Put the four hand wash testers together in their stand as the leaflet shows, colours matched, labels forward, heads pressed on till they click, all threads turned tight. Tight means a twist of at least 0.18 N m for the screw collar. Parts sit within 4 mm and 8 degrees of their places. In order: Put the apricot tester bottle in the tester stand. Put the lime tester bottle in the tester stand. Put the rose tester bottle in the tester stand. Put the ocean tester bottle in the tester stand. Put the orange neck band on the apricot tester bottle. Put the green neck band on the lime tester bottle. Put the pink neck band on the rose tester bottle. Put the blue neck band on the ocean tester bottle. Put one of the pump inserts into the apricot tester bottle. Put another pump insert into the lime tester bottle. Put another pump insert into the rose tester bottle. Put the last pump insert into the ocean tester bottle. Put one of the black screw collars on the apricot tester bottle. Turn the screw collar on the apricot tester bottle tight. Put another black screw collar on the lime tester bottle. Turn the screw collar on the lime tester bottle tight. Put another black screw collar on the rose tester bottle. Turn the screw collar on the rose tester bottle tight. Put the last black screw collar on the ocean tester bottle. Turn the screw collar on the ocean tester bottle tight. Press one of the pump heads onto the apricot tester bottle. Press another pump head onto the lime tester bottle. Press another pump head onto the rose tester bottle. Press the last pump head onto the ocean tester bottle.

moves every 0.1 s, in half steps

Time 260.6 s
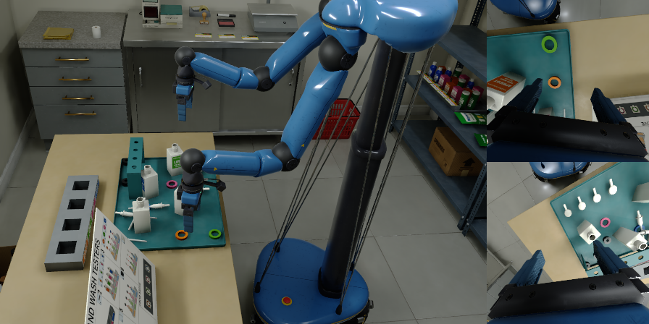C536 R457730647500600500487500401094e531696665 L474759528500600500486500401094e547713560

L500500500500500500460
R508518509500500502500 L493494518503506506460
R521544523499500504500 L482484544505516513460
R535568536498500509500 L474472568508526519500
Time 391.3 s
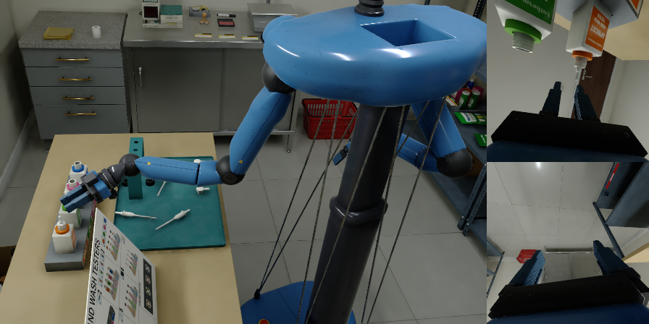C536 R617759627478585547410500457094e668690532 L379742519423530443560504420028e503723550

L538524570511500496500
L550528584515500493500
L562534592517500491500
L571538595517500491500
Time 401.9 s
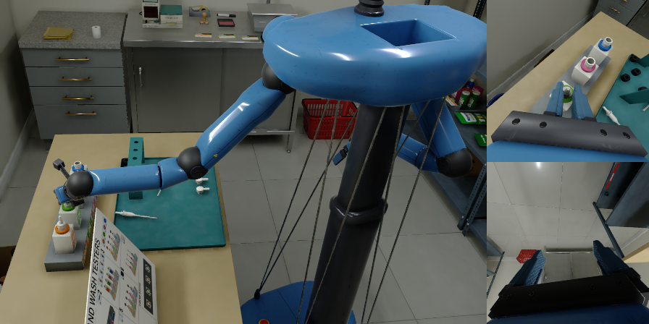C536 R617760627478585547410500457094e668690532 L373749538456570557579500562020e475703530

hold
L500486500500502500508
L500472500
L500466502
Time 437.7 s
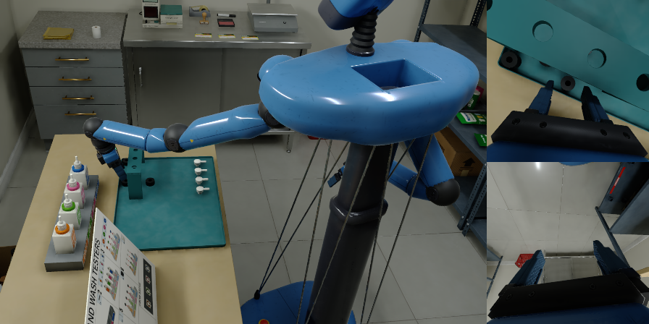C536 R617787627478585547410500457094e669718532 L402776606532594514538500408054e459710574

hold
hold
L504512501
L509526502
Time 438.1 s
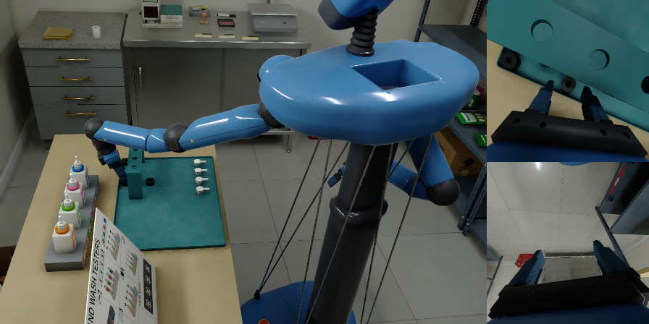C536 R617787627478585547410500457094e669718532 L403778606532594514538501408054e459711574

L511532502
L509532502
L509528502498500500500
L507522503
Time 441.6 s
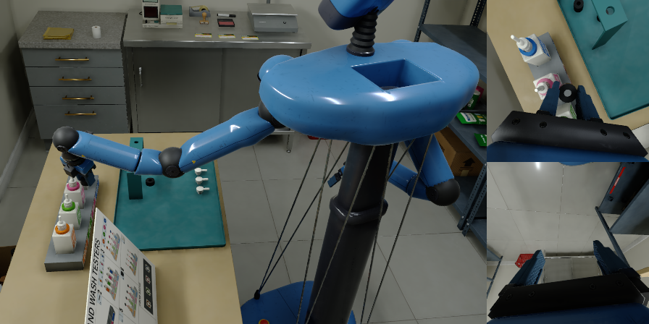C536 R617787627478585547410500457094e669718532 L382747556503593537591513461033e458713542

L476456393500438488500
L483466389499438486500
L487474386497440486500
L488482392496444489500
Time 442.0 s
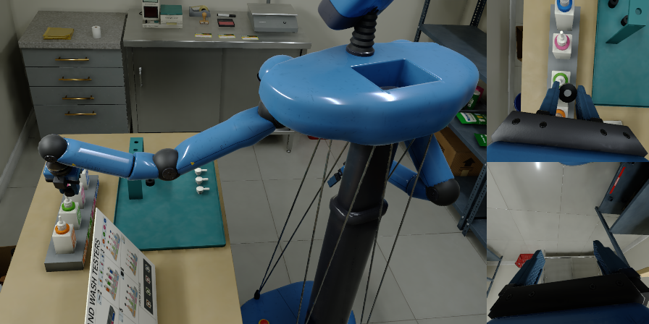C536 R617787627478585547410500457094e669718532 L378739532495593536600503507033e456706530

L488490405497452494500
L490504425498464498500
L494516446498474498500
L497522472498486500500
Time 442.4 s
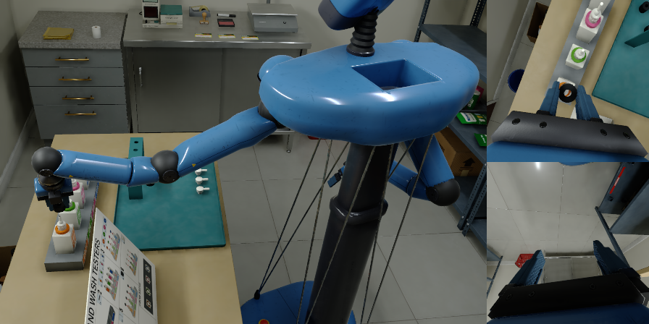C536 R617787627478585547410500457094e669718532 L376740514488594532593500536033e456702522

L499522492
L500514502500500500500
L500506502
hold
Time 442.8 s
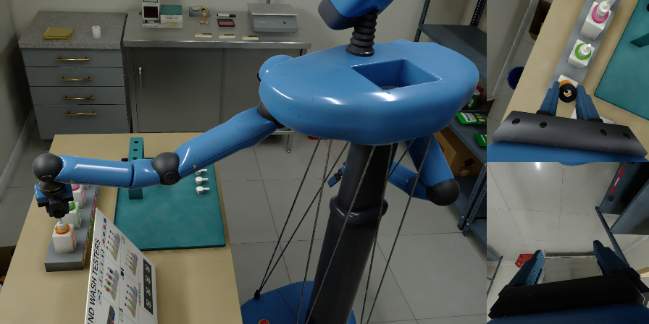C536 R617787627478585547410500457094e669718532 L376743513487594532593500538033e457703522

hold
L502502498
L502506498502500498500
L502514498
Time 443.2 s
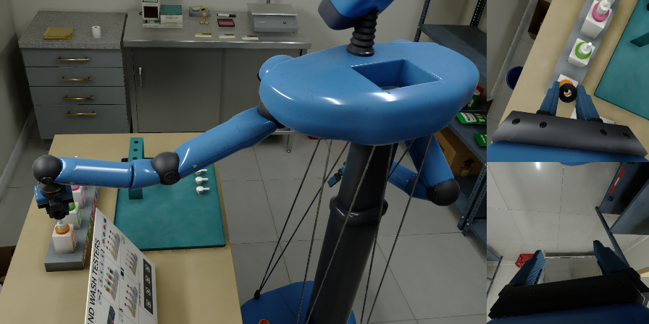C536 R617787627478585547410500457094e669718532 L376744513488594532593499538033e457703521

L502522500
L502526500
L500524500
L500520500
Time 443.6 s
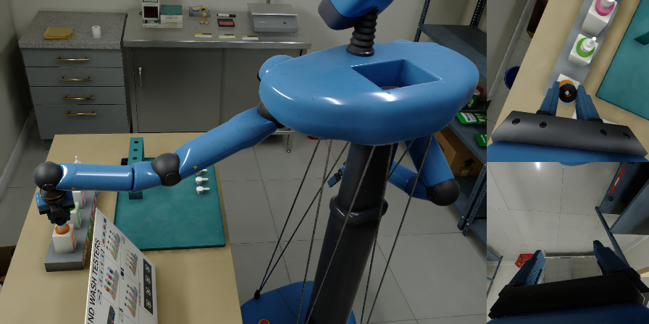C536 R617787627478585547410500457094e669718532 L376749513488594532593499538033e457704521

L500516500
L500512500
L500508500
L500506500
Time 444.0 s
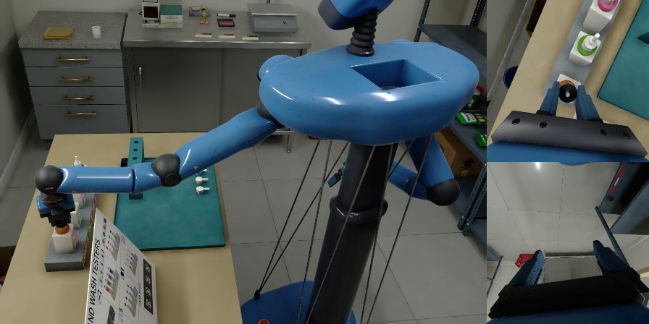C536 R617787627478585547410500457094e669718532 L376752513488594532593499538033e458705521

L500504500
L500504500
hold
hold
L500500500
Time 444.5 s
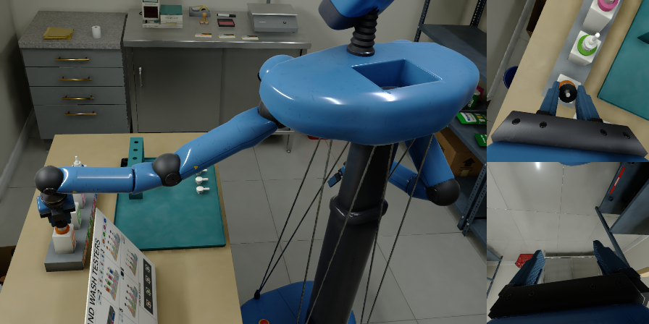C536 R617787627478585547410500457094e669718532 L376752513488594532593499538033e457705521

hold
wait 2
L500500500500500500515
hold
hold
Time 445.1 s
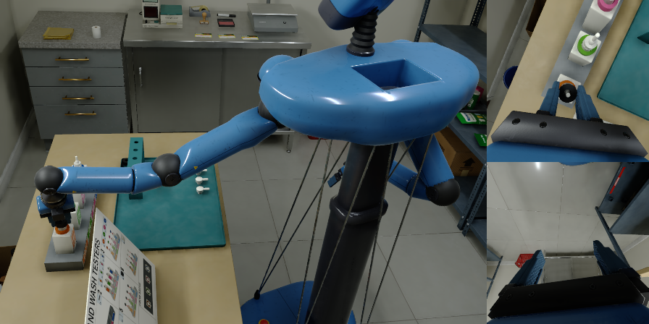C536 R617787627478585547410500457094e669718532 L376752513488594532593499538033e457705521

hold
hold
hold
hold
hold
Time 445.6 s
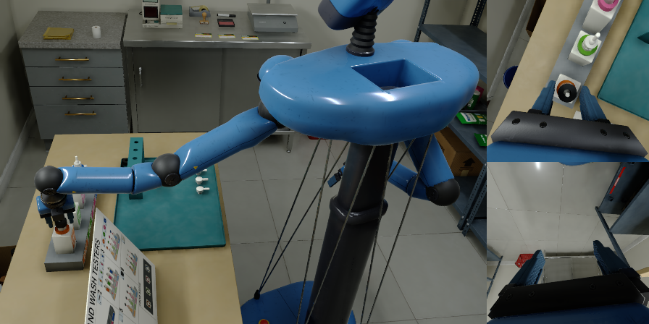C536 R617787627478585547410500457094e669718532 L376753513488594532593499538048e457705521

L500504500481502495500
L502508500463502489500
L502508500458502483500
L502504500461502485500
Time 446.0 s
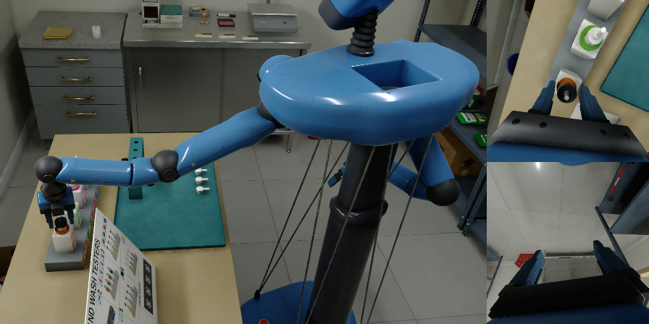C536 R617787627478585547410500457094e669718532 L376754512496599511593500537048e455704527

L500500500474502493500
hold
L501500496498500498500
hold
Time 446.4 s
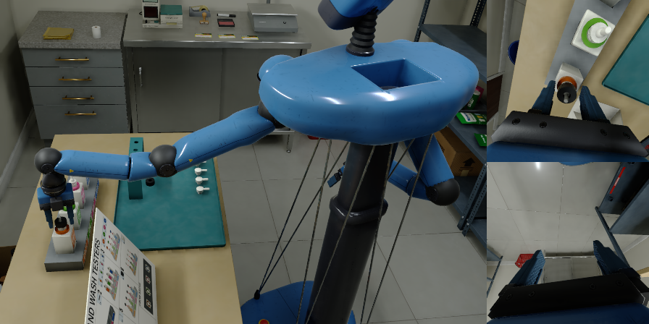C536 R617787627478585547410500457094e668718532 L376754512500600500593501536048e454703531

hold
hold
hold
L500500502
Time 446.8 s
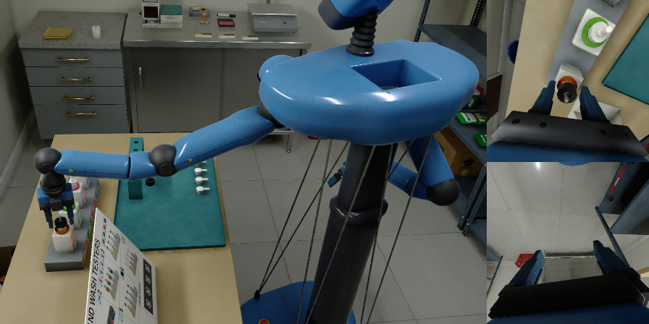C536 R617787627478585547410500457094e669718532 L376754512500600500593500536048e454703531

L500500502
hold
hold
L500500500500500500460
L500500500500500500460
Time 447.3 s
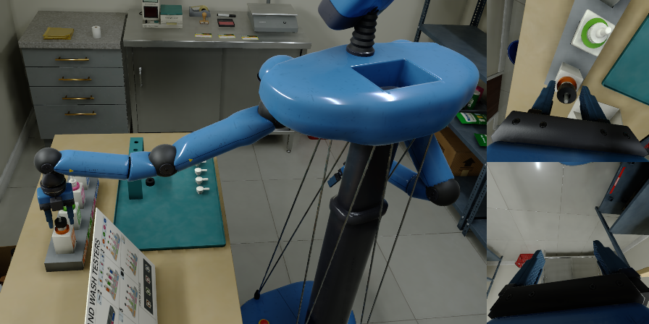C536 R617787627478585547410500457094e669718532 L376754512500600500593500536048e454703531

L500500500500500500460
L502498500500500500460
L502498500500500500467
hold
